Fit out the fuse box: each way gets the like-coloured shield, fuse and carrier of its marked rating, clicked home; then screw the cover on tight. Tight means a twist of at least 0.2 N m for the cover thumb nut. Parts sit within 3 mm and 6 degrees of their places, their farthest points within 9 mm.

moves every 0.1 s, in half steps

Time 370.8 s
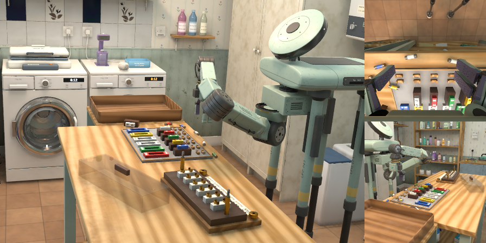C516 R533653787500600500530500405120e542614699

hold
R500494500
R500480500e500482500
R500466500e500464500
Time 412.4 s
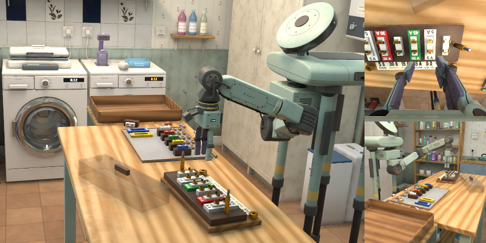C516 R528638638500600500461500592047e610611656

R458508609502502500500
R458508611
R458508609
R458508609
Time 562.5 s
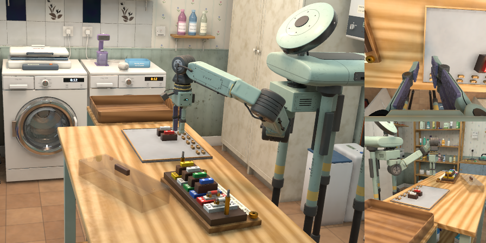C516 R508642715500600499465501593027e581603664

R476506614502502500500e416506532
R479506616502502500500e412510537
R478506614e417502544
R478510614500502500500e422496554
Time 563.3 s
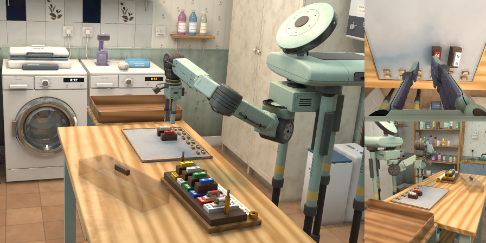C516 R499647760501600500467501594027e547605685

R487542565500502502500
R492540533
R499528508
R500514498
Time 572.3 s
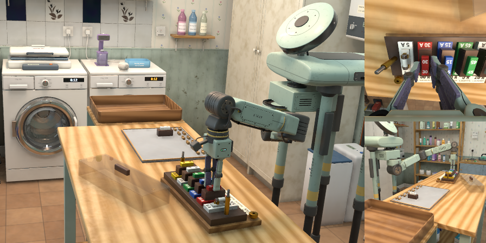C516 R536649601501600499459501591023e603617654

R497466512
R493458537
R485460567500502500504
R479472592
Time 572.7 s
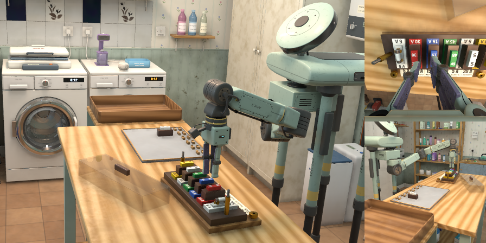C516 R534641611500600499460501592027e604614655

R474484608
R473494616
R473500616502502500500
R473502618
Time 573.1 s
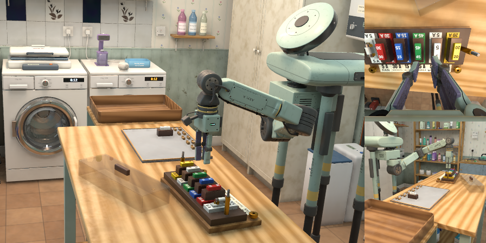C516 R528640634501600499461502592027e609612656

R473504616
R472504614502502500500
R471504617
R471504619
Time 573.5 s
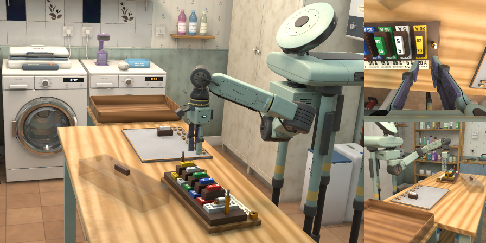C516 R522641658501600499462502592027e607610657

R473504618502502502500
R473504616
R473506616502502500500
R471506619
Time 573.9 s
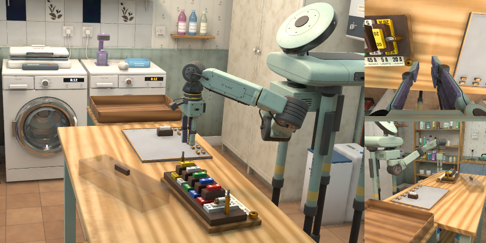C516 R517642681501600499463501593027e601606659

R471504617502502500500e445486514
R472504614
R473504616
R473504618502502500500e421504518
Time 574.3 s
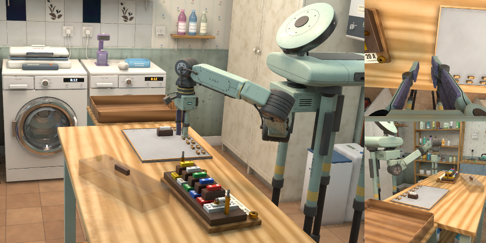C516 R511642705501600499464501593027e589602663

R473504616e415510520
R470506615e416504528
R473504616500502502500e410506535
R474504614e411508541
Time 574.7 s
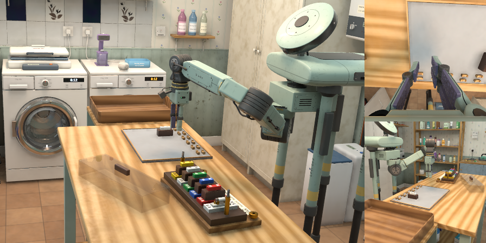C516 R505643729500600499465501594027e571603668

R472504614502502500500
R472504614502502500500e416500558
R473504616e411512565
R473508616e417508570
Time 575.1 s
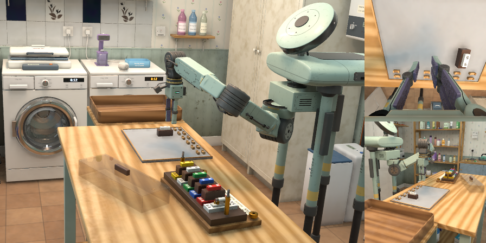C516 R500644752501600499466501594027e553604680

R472512612e430498577
R472514614500502502500
R474522606
R477534594502502502500e437532569
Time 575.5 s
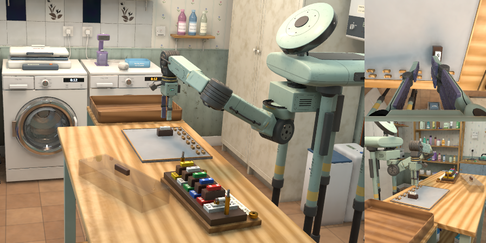C516 R494648775501600499467501594027e539603697

R485540565e449546544
R491542535502502500500
R497528508
R500514502
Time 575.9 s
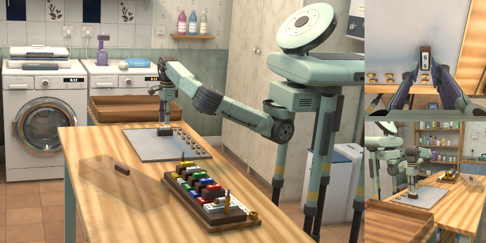C516 R493655782501600500468501595027e532610703

hold
hold
hold
R500514498500500502500
R500528498
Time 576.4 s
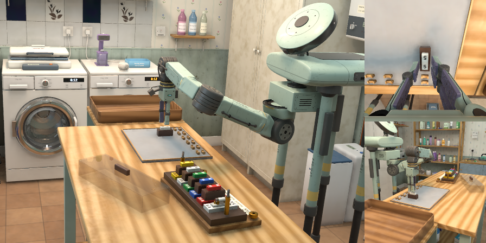C516 R493656782500600500468500595027e532611702

R500532498
R500526500
R500516498
hold
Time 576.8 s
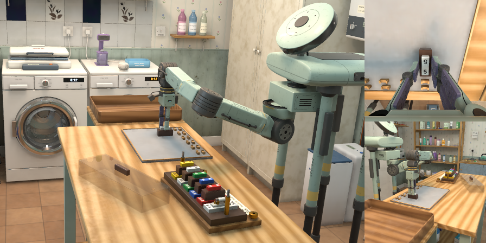C516 R493661781500600500468500595027e532613701

hold
R500500500500500500481
hold
hold
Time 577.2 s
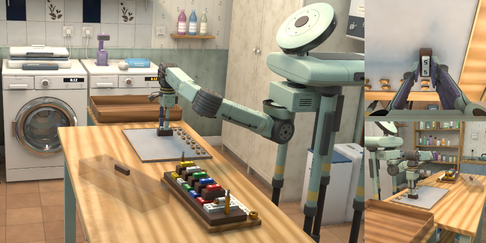C516 R492661781500600500468500595020e532613701

hold
hold
hold
hold
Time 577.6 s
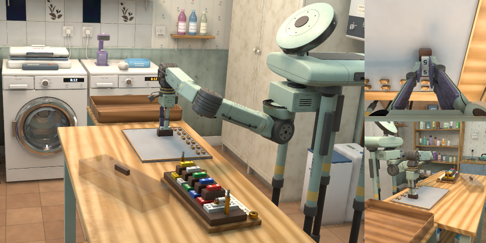C516 R492661781500600500468500595015e532613701

hold
R500498500
R500486500
R502470498
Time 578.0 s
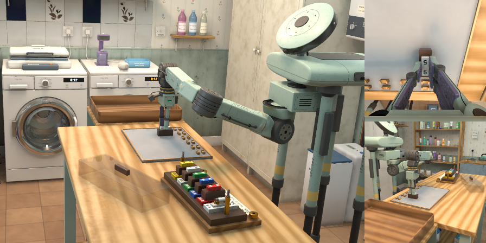C516 R492661781500600500468500595015e532613701

R506448479
R511432457
R517436429500498500500
R523448406500498500500
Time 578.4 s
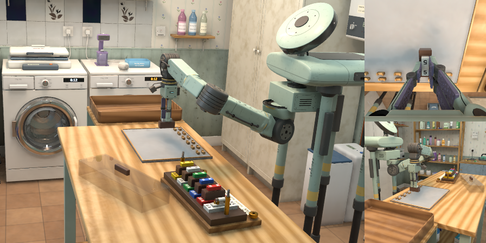C516 R495649773499600500467500595015e537608696

R526464392e556502422
R528472390
R526482392500498498500
R528484390
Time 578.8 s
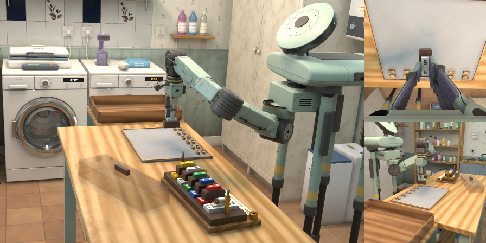C516 R500643752499600501466499594015e550608680

R528486386
R528488388
R528488390498498498500e576506448
R528488388e587494453
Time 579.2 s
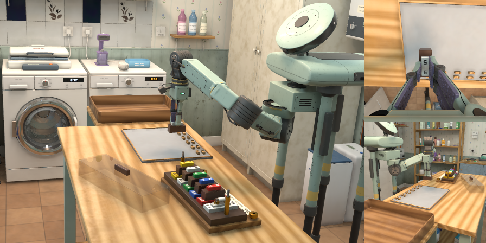C516 R506640728499600501466499594015e565611668

R528488390e581498460
R528488386500498500500e586494466
R528488386e586490474
R528486386e579496478
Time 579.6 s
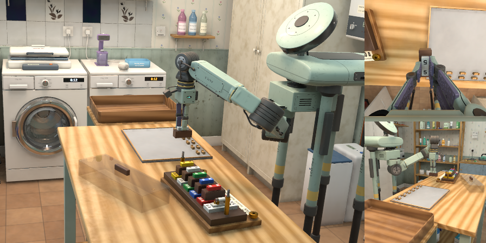C516 R512637705499600501464499593015e583610660

R528486390498498500500e573492487
R526488388e572486493
R528488390
R528486390
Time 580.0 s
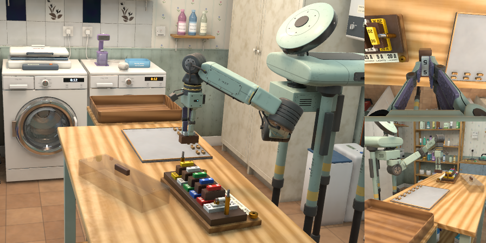C516 R517635683499600500464499593015e597609658

R528488388500498498500e550486502
R528488388e545480507
R528486390498498500500
R526488390
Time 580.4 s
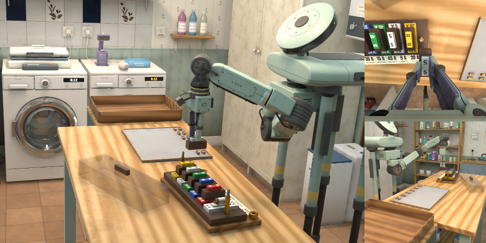C516 R523632660500600501463499593015e606607658

R528488388498498500500
R526488392
R526488390498498500500
R526488388
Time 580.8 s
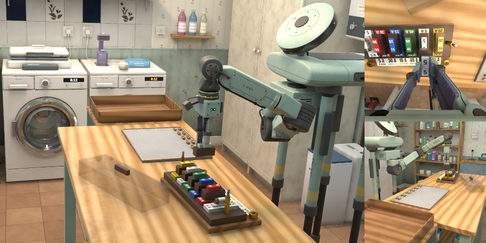C516 R529629637499600501462499592015e608608657

R526488388498498500500
R526488388
R526494390e464488507
R524502392498498498500e453490510
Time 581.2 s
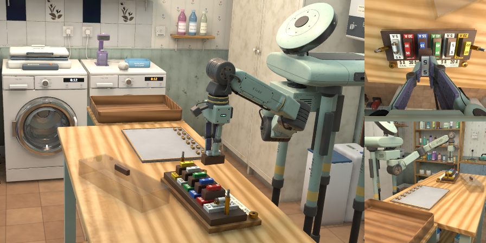C516 R535627614499600501461499592015e602607658

R524514390
R522530394
R518554416496498500500
R510568443
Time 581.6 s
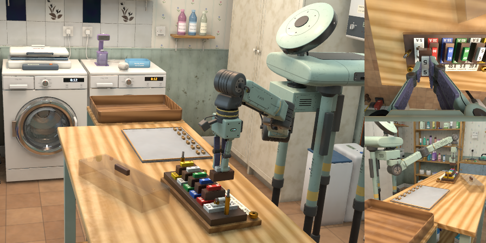C516 R540633594500600501459499591015e590609659

R504562470
R499544490
R498522500
hold
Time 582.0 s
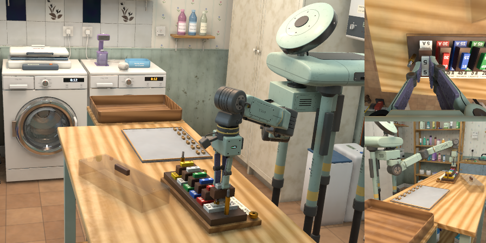C516 R541643590500600500459500591015e593614656

R498500500
hold
R498502500
R496510502
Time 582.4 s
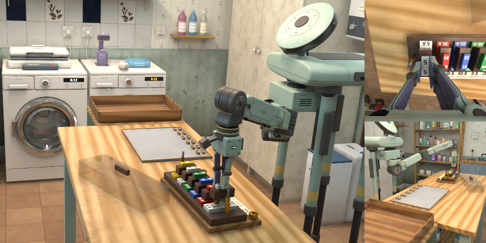C516 R541643590500600500459500591015e593614656

R494520502502500498500
R496526502
R498526500
R502526500
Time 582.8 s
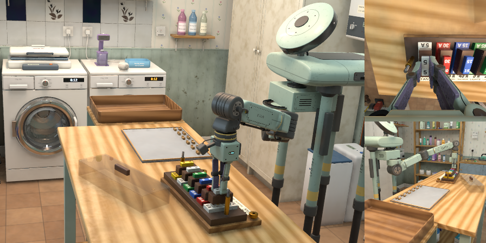C516 R540648590501600500459500591015e594616655

R502526500
R498528500
R498538500
hold
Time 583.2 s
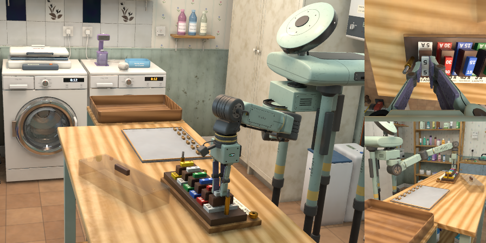C516 R541649590500600499459501591015e596617655

hold
R498522498
R498514500
R498506500
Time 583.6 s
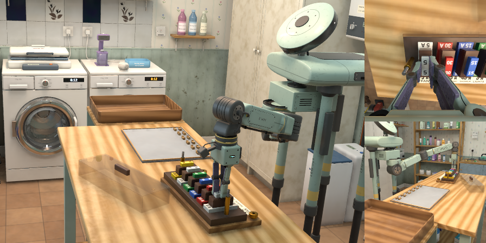C516 R541650590500600499459501591015e597618655

R498500500
R496498500
hold
hold
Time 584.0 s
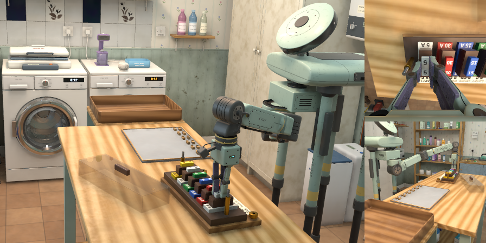C516 R541650590500600500459500591015e596618655

R500500500500500500500
hold
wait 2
R500500500500500500510
R500500500500500500508
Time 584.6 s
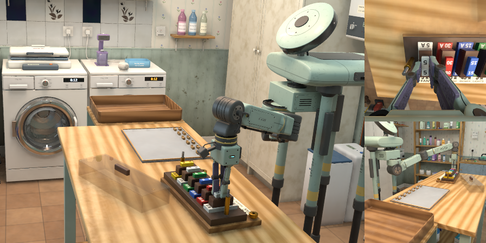C516 R541650590500600500459500591019e597618655

hold
R500500500
hold
R498492500
R498482500
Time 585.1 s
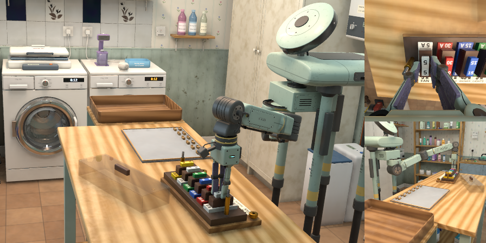C516 R541650590500600500459500591023e596617655

R498474500
R498476500
R500484500
hold
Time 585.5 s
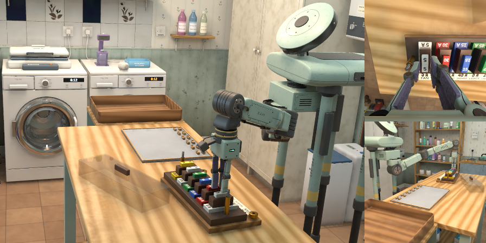C516 R540645590500600500459500591023e593615656

hold
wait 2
R500500502
R498500504 B500502500
R498500506 B500503500
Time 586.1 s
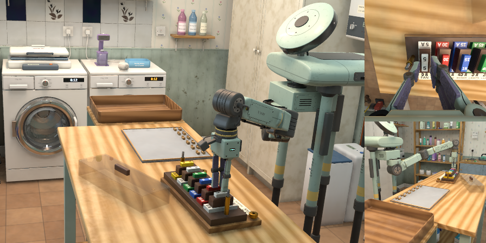C516 R540645590500600500459500591023e594615656

R498502506 B500504500
R499502508 B501505500
R497500512 B501506500
R497500512 B501506500
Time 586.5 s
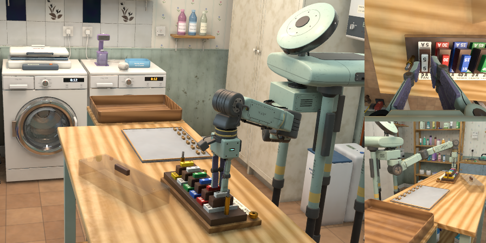C516 R540645590500600500459500591023e596615653

R497500514 B501507500
R497498518 B501508500
R497500518 B501510500
R497500520 B501511500
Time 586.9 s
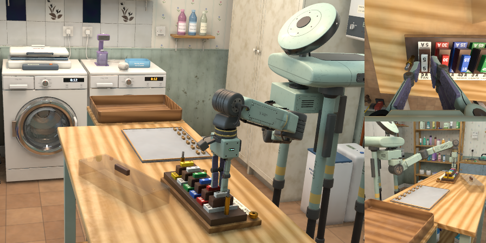C516 R540645590500600500459501591023e600615650

R496500522 B501511500
R496502522 B501511500
R494500525 B501512500
R494500527 B502514500
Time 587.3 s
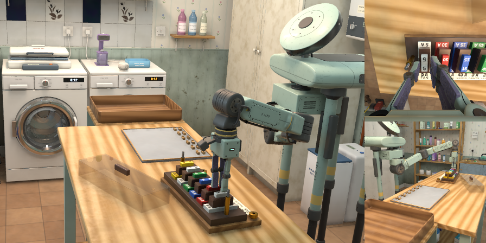C516 R540645590500600500459501591023e605615645

R496500526 B502514500
R496500528 B502515500
R494500531 B501515500
R494500533 B501516500
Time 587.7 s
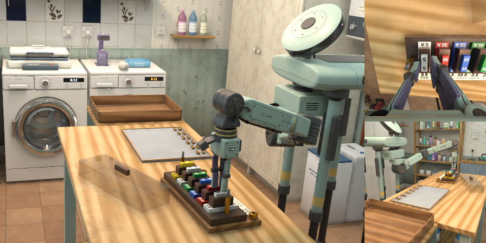C516 R540645590500600499459501591023e609615639

R494502531 B502516500
R492500533 B502517500
R493500535 B502517500
R495500535 B502517500
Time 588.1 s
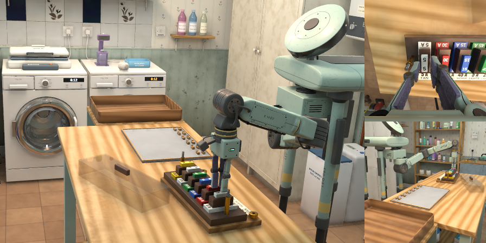C516 R540645590500600500459500591023e614615632

R493498535 B502518500
R491500535 B502518500
R493500535 B502518500
R495500536 B502518500
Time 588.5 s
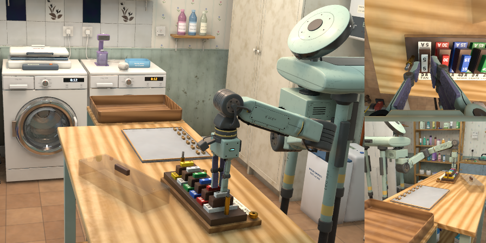C516 R540645590500600500459500591023e617614625

R493500537 B502518500
R493500537 B502519500
R493500537 B502519500
R493500535 B502518500
